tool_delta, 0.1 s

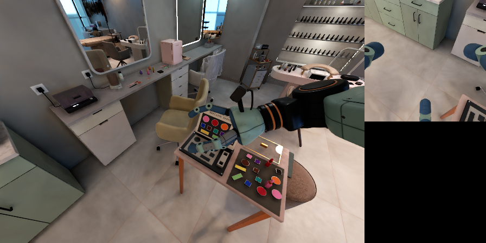R 43 251 209, -89 45 5, 26 42 87, 110, tips 0 -65 147, 54 31 147, -54 31 147. Base. Camera 689, 0 69 73, 100 0 0

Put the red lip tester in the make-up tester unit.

R466538472485484507484t500507500i491495500m509495500
